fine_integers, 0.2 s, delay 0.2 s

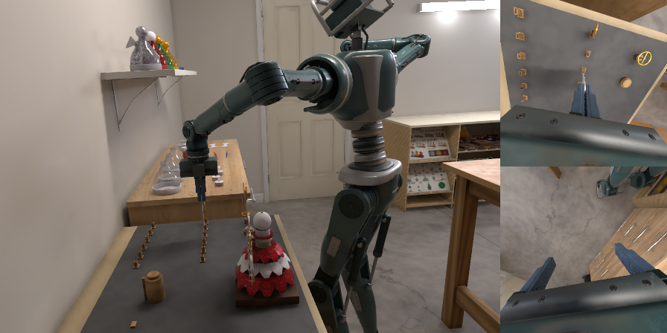R 248 -397 1186, 0 0 -100, 0 100 0, 110. L 289 526 943, 1 0 -100, -70 -71 -1, 1. Base. Camera -484 1193 1306, 63 -73 -26, -77 -64 -5
24820,-39721,118615,23,31406,-9,11000,28898,52621,94341,-29030,11926,-132,121,0,0,0

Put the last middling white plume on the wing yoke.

24825,-39719,118614,22,31406,-7,11000,25119,52015,100384,-27847,11718,3287,21,11,-12,1
